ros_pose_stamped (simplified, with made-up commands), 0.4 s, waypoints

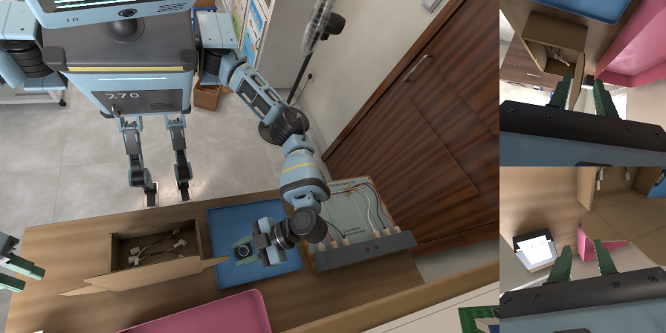R 611 -238 239, 36 45 -82, -26 89 38, 36. L 651 213 196, 2 -71 -70, 100 1 1, 36. Base. Camera 750 85 860, -45 29 -84, 25 95 19
right_pose: {position: {x: 0.6106, y: -0.2382, z: 0.2389}, orientation: {x: -0.087, y: 0.949, z: 0.218, w: 0.210}}
right_gripper: {position: 0.0358}
left_pose: {position: {x: 0.6509, y: 0.2128, z: 0.1958}, orientation: {x: 0.649, y: 0.655, z: -0.268, w: 0.278}}
left_gripper: {position: 0.0358}
base: {forward: 0.0000, left: 0.0000, turn_left: 0.000}

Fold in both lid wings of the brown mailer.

right_pose: {position: {x: 0.6296, y: -0.2492, z: 0.2336}, orientation: {x: -0.334, y: 0.874, z: 0.252, w: 0.246}}
left_pose: {position: {x: 0.6518, y: 0.2134, z: 0.1967}, orientation: {x: 0.649, y: 0.656, z: -0.266, w: 0.278}}
base: {forward: 0.0000, left: -0.0001, turn_left: 0.000}
